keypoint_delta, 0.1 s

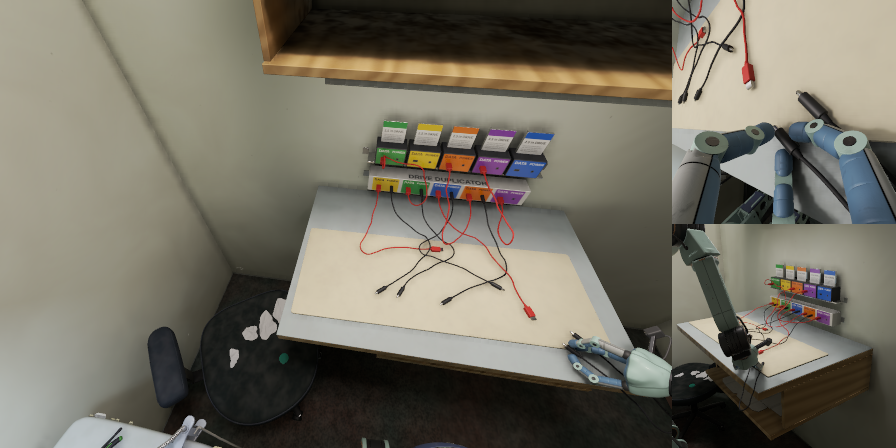R 586 713 198, -51 64 57, 43 76 -48, 20, tips 0 -19 146, 15 5 145, -17 9 146. Base. Head 8 50. Camera 1555, 0 77 64, 100 0 0

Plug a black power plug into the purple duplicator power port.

R500501500497497503501504498t500499500i503510503m500500500 B500500500
